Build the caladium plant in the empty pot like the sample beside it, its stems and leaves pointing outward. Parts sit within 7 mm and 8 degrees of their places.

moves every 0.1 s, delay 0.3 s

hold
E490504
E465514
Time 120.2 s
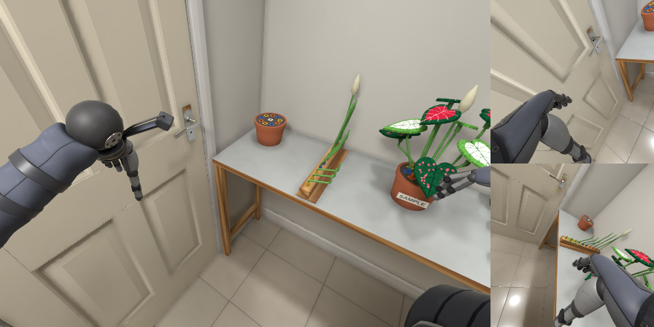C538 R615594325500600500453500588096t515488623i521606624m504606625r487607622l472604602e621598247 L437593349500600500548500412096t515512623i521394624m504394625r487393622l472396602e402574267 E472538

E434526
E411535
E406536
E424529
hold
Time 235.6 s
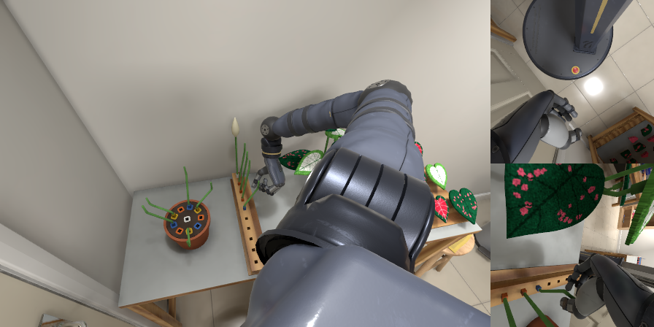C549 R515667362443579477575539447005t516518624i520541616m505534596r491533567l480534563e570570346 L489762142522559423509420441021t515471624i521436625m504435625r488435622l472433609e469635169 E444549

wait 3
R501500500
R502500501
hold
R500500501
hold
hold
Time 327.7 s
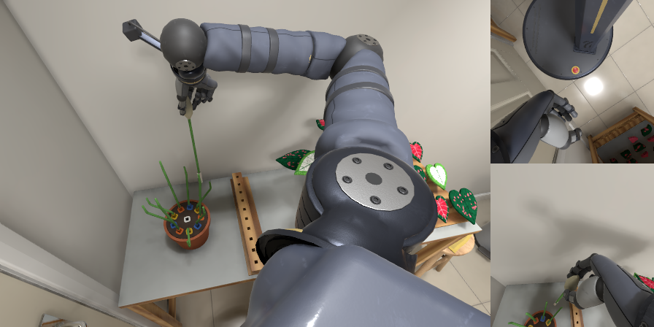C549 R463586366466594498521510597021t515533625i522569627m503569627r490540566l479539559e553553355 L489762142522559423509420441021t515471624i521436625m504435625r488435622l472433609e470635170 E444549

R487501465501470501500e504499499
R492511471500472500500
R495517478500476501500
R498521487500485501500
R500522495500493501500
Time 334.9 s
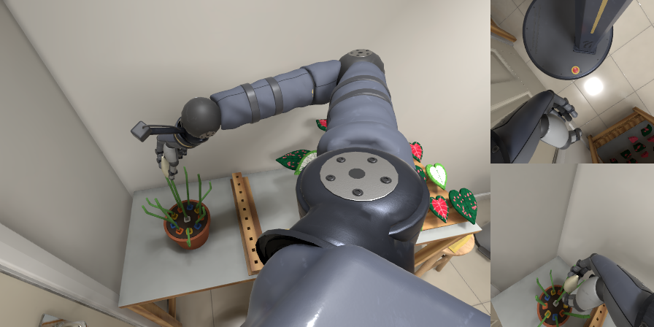C549 R453614341478595478443506582033t514525626i521574627m503573627r490540566l479539559e556559354 L489762142522559423509420441021t515471624i521436625m504435625r488435622l472433609e470635170 E444549

Rt499496499i500502499
Rt499495500
Rm500501499
R500499500
R500493500
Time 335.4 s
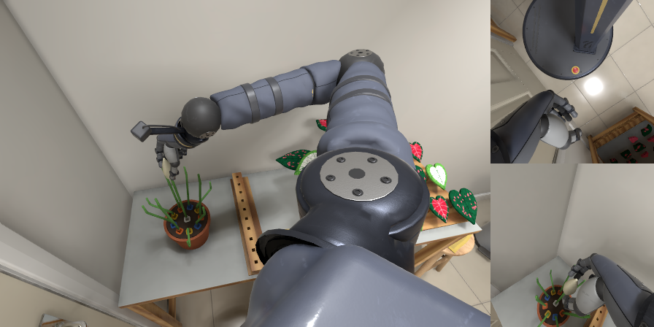C549 R453614341478595478443506582039t513522624i521576626m504576626r490540566l479539559e556559354 L489762142522559423509420441021t515471624i521436625m504435625r488435622l472433609e470635170 E444549

R500486500
R500480500
R500476499
R499474500
R500476500
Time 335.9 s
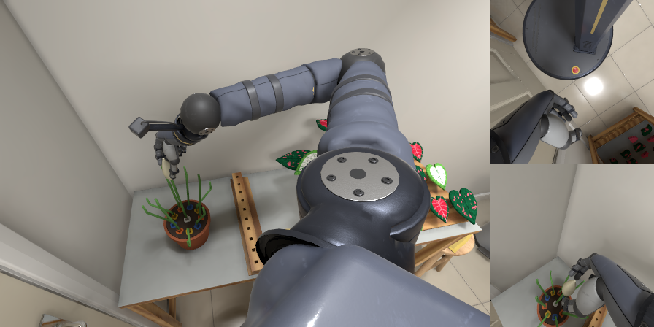C549 R453612341478595478443506582044t512518624i521577626m504577625r490540566l479539559e556559354 L489762142522559423509420441021t515471624i521436625m504435625r488435622l472433609e470635170 E444549

R500481500
R500486500e499493501
R500492500
hold
hold
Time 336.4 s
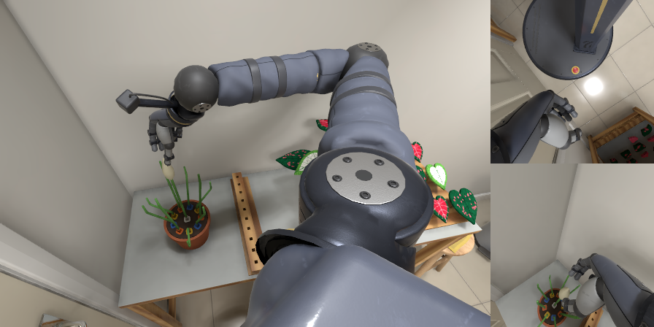C549 R453599341477595478443505582044t512518624i521577626m504577625r490540566l479539559e556556354 L489762142522559423509420441021t515471624i521436625m504435625r488435622l472433609e470635170 E444549

hold
Re498505500
Re498510500
Re498512500
R499500500e498512500
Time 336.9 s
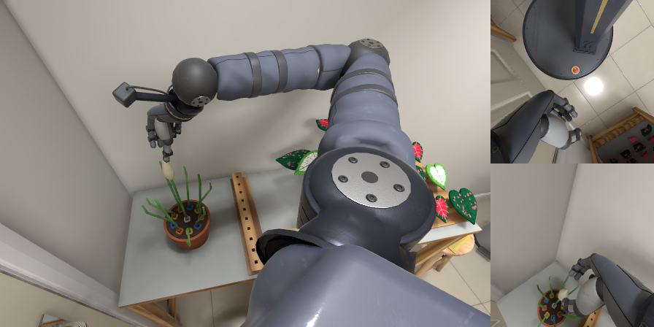C549 R453597341478595478443506582044t512518624i521577626m504577625r490540566l479539559e556555354 L489762142522559423509420441021t515471624i521436625m504435625r488435622l472433609e470635170 E444549

Re498513500
Re498514499
Re497515499
Re497516499
Re496518498 Le502500501
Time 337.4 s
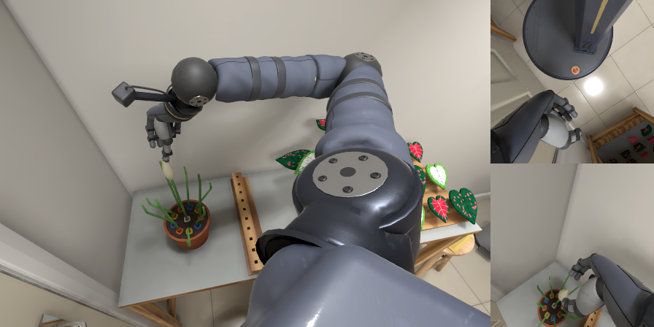C549 R452597341478595478443506582044t512518624i521577626m504577625r490540566l479539559e555561354 L489762142522559423509420441021t515471624i521436625m504435625r488435622l472433609e469635169 E444549

Re495521497
R500500500500499499500e494524497
Re492526496
R500500500500500500500e490529494
Re488533492 Le500500501
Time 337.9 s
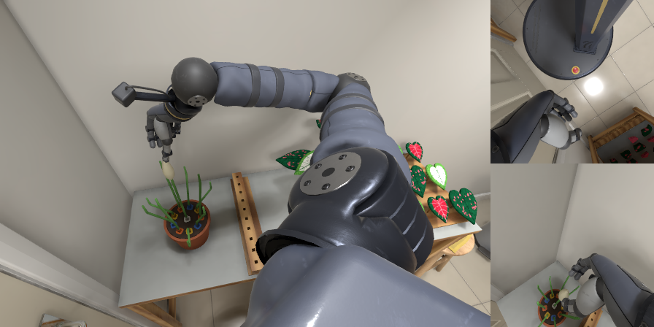C549 R453597341478595478442506582044t512518624i521577626m504577625r490540566l479539559e553570353 L489762142522559423509420441021t515471624i521436625m504435625r488435622l472433609e470635170 E444549

Re485535490
Re482536488 Le501500501
Re478537485
Re478534484
hold
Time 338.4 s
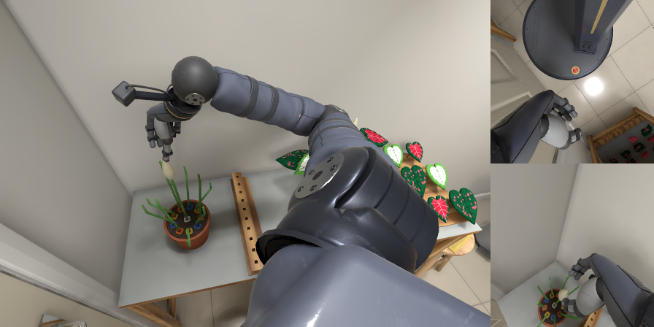C549 R453597341478595477442506581044t512518624i521577626m504577625r490540566l479539559e548587349 L489762142522559423509420441021t515471624i521436625m504435625r488435622l472433609e469635169 E444549

Re494506497
Le501500501
hold
hold
R497496506501497500500
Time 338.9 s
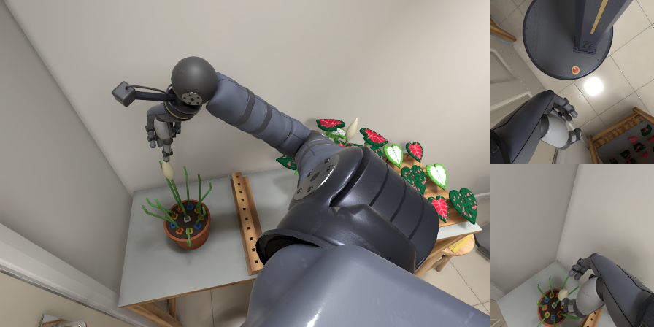C549 R453597341478595477442506581044t512518624i521577626m504577625r490540566l479539559e540600343 L489762142522559423509420441021t515471624i521436625m504435625r488435622l472433609e469635169 E444549

R494492514503493501500
R495494526505486501500
R500497535506480501500
R512492537506476502500
R524485533507476503500
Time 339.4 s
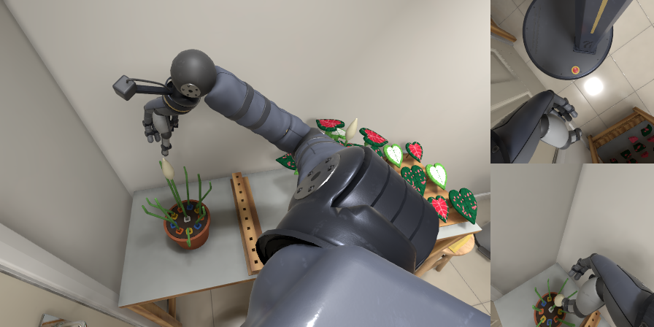C548 R451595345479595479436503577044t512518624i521577626m504577625r490540566l479539559e540599344 L489762142522559423509420441021t515471624i521436625m504435625r488435622l472433609e470635170 E444549

R530479526507479502500
R530476519505483500500
R521481513503489499500
R512489508
R505496504
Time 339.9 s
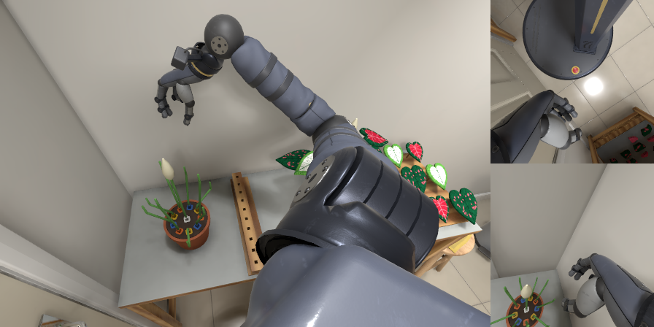C549 R461588362485597483411494545044t512518624i521577626m504577625r490540566l479539559e551591346 L489762142522559423509420441021t515471624i521436625m504435625r488435622l472433609e469635169 E444549

R502499502
hold
hold
Rt503493500i500493500m500508500r500496502l502497500
Rt503480501i501493502m500515502r500501507
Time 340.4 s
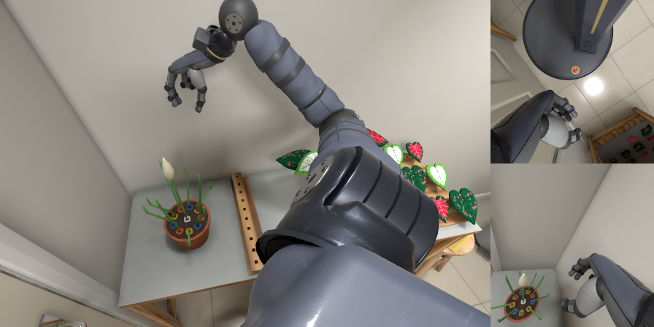C549 R466583366487598483408494539044t512518624i521577626m504577625r490540566l479539559e555587347 L489762142522559423509420441021t515471624i521436625m504435625r488435622l472433609e470635169 E444549

Rt504481501i501485497m501515501r499502508l502497501
Rt502484500i501485496m501515500r498502508l501498502
Rt500486498i500485496m500516499r498503508l501498502
Ri499486494m500516498r499503508
Ri498487494m500516497r500504508
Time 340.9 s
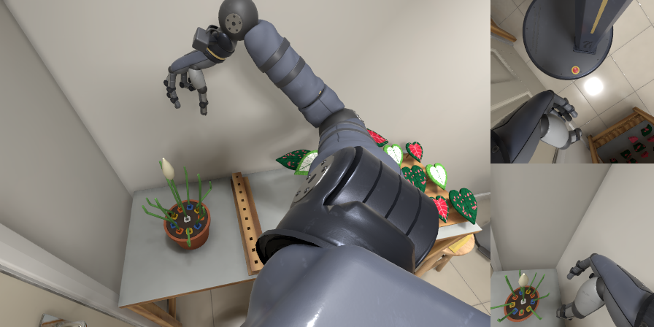C549 R466583366487598483408494539063t516500625i522565625m504591626r490540573l480536560e555587347 L489762142522559423509420441021t515471624i521436625m504435625r488435622l472433609e470635169 E444549

Ri498487493m500513497r500505508
Ri499488492m500510498r500505508
Ri499489492m500507499r500506508
Ri499493494m500505500r500507508
Ri499495495m500503500r500507507
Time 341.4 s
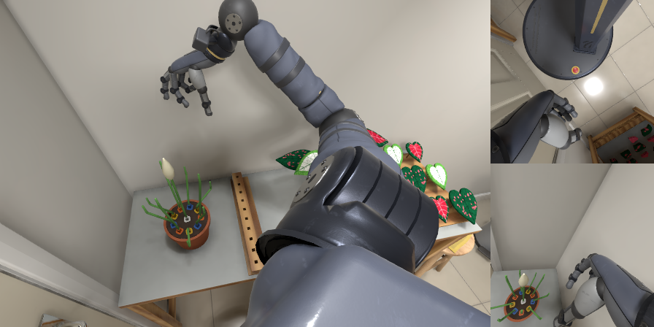C549 R466583366487598483408494539076t515488623i520543616m504615623r488545586l481534562e555587347 L489762142522559423509420441021t515471624i521436625m504435625r488435622l472433609e470635169 E444549

Ri500497496r500508507
Ri500498496r500509507 B497500504
Ri500499496r500509506 B491500511
Ri500499496r500510506 B484500520
Ri500499496r500510505 B477499528
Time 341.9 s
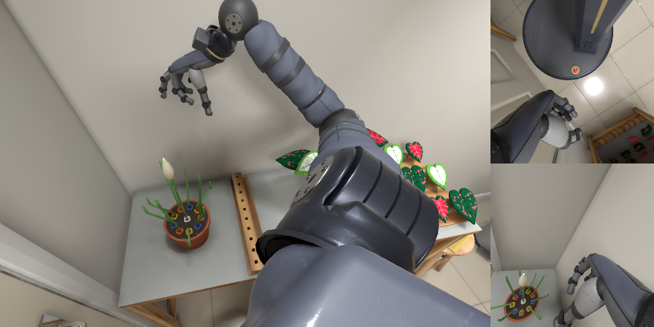C549 R466583366487598483408494539074t515488623i519533606m504621623r488556598l481534562e555587347 L489762142522559423509420441021t515471624i521436625m504435625r488435622l472433609e470635169 E444549

R502498497i500499496r500511505 B471499535
Ri500499496r500511504 B466499541
R500499499i500499496r499512503 B460498547
R500500500500499500500i500499496r499509503 L501500500 B455498555
Ri500499496r500507503 B450497560
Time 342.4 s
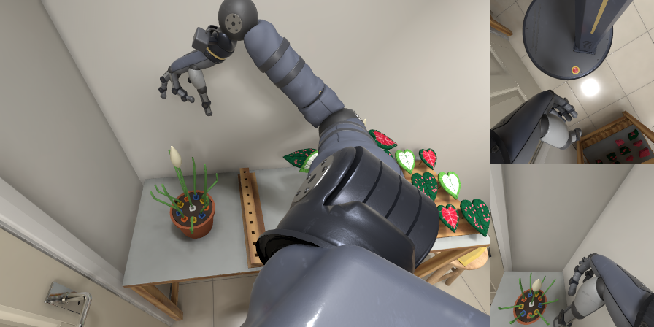C549 R466583366487598483408494539073t515488623i519531599m504621623r488572607l481534562e555587347 L490762142522559423509420441021t515471624i521436625m504435625r488435622l472433609e468635171 E444549

Ri500500496r500505503 B446497566
R501499498i500500496r500504502 B442496571
Ri500500496r500504502 B439496574
Ri500500496r500504502 L501500500 B437495577
Ri500500496r500504502 B435495579
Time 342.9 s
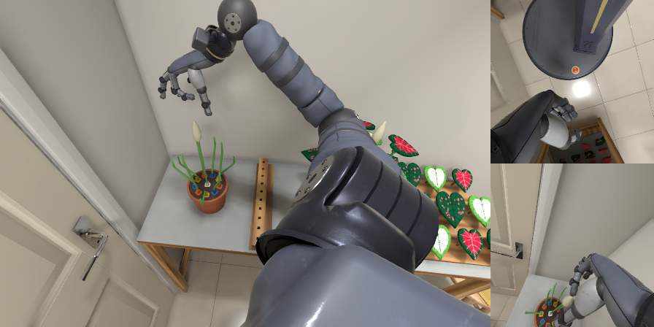C549 R466583366487598483408494538072t515488623i519530593m504621623r488585612l481534562e556587348 L490762142522559423509420441021t515471624i521436625m504435625r488435622l472433609e466635173 E444549

R501500501i500500496r500504502 B433495580
Ri500501496r500504502 B432495580
Ri500501496r500504502 B433494582
Ri500501496r500504502 B433494582
Ri500501496r500505501 B434495578
